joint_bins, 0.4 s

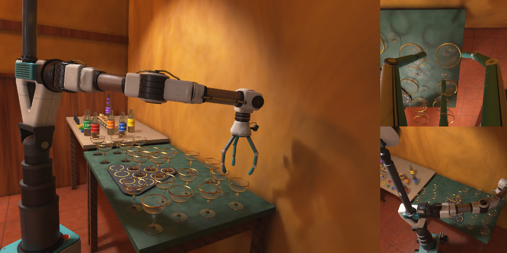R joints 87 86 -89 43 -86 86 -76, 376 -807 166, 0 2 -100, -84 -54 -1, 103, tips 0 -58 200, 50 29 200, -50 29 200. Torso joints 324. Base. Camera -574 -1139 534, 84 50 -20, 52 -85 7

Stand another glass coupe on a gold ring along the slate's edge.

139 124 102 118 142 120 121 151 128 128 128 128 128 128 128 128 128 128 128 128 128
